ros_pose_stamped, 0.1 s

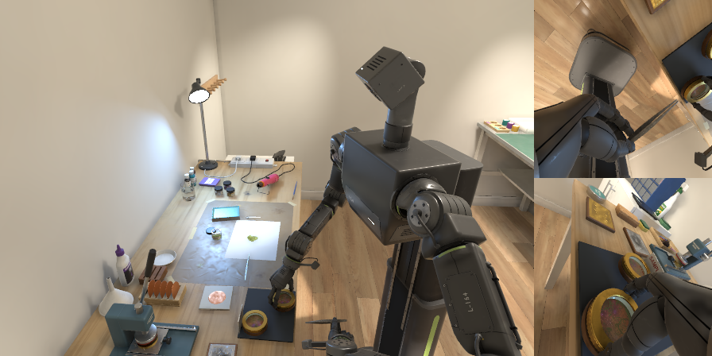R 316 -118 789, 0 1 -100, 88 48 0, 73, tips 10 -4 104, 20 82 105, 4 82 105, -8 34 48, -18 34 43. L 235 119 911, -34 -94 -1, 16 -6 99, 2, tips 12 -32 105, 20 -47 105, 5 -46 105, -8 -34 52, -18 -33 47. Base. Camera 549 702 1693, -20 -87 -46, -97 24 -3
right_pose: {position: {x: 0.3158, y: -0.1175, z: 0.7893}, orientation: {x: -0.511, y: -0.860, z: -0.004, w: 0.003}}
right_gripper: {position: 0.0735}
right_thumb: {thumb_x: 0.0103, thumb_y: -0.0040, thumb_z: 0.1043}
right_index: {index_x: 0.0200, index_y: 0.0820, index_z: 0.1050}
right_middle: {middle_x: 0.0044, middle_y: 0.0821, middle_z: 0.1051}
right_ring: {ring_x: -0.0083, ring_y: 0.0343, ring_z: 0.0477}
right_little: {little_x: -0.0181, little_y: 0.0343, little_z: 0.0434}
left_pose: {position: {x: 0.2350, y: 0.1189, z: 0.9113}, orientation: {x: 0.706, y: -0.063, z: -0.181, w: 0.681}}
left_gripper: {position: 0.0019}
left_thumb: {thumb_x: 0.0121, thumb_y: -0.0321, thumb_z: 0.1046}
left_index: {index_x: 0.0198, index_y: -0.0471, index_z: 0.1054}
left_middle: {middle_x: 0.0050, middle_y: -0.0462, middle_z: 0.1051}
left_ring: {ring_x: -0.0081, ring_y: -0.0343, ring_z: 0.0519}
left_little: {little_x: -0.0175, little_y: -0.0332, little_z: 0.0471}
base: {forward: 0.0000, left: 0.0000, turn_left: 0.000}

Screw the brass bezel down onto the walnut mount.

right_pose: {position: {x: 0.3158, y: -0.1166, z: 0.7861}, orientation: {x: -0.672, y: -0.741, z: -0.002, w: -0.001}}
right_gripper: {position: 0.0589}
right_thumb: {thumb_x: 0.0160, thumb_y: 0.0424, thumb_z: 0.0996}
right_index: {index_x: 0.0173, index_y: 0.0571, index_z: 0.1050}
right_middle: {middle_x: 0.0045, middle_y: 0.0601, middle_z: 0.1031}
right_ring: {ring_x: -0.0083, ring_y: 0.0342, ring_z: 0.0476}
right_little: {little_x: -0.0180, little_y: 0.0350, little_z: 0.0426}
left_pose: {position: {x: 0.2353, y: 0.1195, z: 0.9112}, orientation: {x: 0.706, y: -0.063, z: -0.182, w: 0.682}}
left_gripper: {position: 0.0000}
left_thumb: {thumb_x: 0.0126, thumb_y: -0.0362, thumb_z: 0.1035}
left_index: {index_x: 0.0193, index_y: -0.0448, index_z: 0.1046}
left_middle: {middle_x: 0.0049, middle_y: -0.0440, middle_z: 0.1042}
left_ring: {ring_x: -0.0082, ring_y: -0.0344, ring_z: 0.0517}
left_little: {little_x: -0.0178, little_y: -0.0332, little_z: 0.0474}
